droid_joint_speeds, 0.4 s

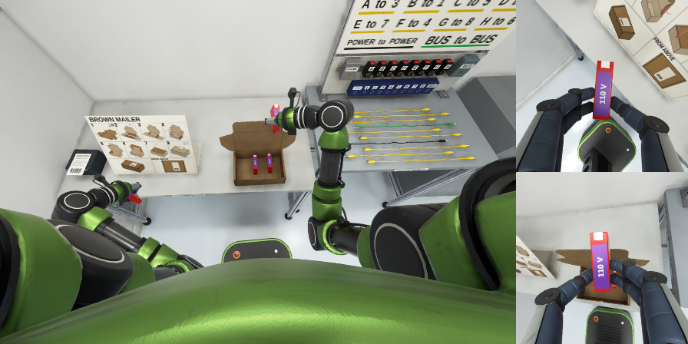R joints 1 6 134 53 -98 100, 529 -112 1143, 59 21 -78, 12 -98 -17, 17, tips 0 -17 145, 12 17 147, -12 17 146. L joints 54 -9 126 45 -102 84, 366 460 974, 29 24 -93, 64 -77 0, 17, tips 0 17 145, 12 -17 146, -12 -17 146. Torso joints 695. Base. Camera 91 -8 1678, 42 -3 -91, -9 -100 0

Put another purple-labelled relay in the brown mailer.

[0.00, 0.00, -0.01, 0.00, 0.00, 0.00, 0.98, 0.000, 0.000, 0.000, 0.000, 0.000, 0.000, 0.000, 0.000, 0.000, 0.00, 0.00, -0.01, 0.00, 0.00, 0.00, 0.99, 0.000, 0.000, 0.000, 0.000, 0.000, 0.000, 0.000, 0.000, 0.000, 0.000, -0.112, -0.093, -0.060]
